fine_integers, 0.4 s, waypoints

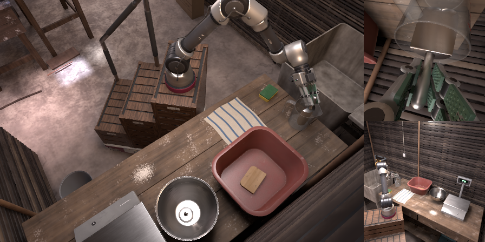R 927 -232 197, 44 -70 -57, 85 53 1, 21. Camera 506 -1032 1233, -13 49 -86, 98 18 -5
92694,-23227,19681,10919,19452,-5596,2080

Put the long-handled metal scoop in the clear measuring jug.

92666,-23220,19001,10918,19474,-5583,0
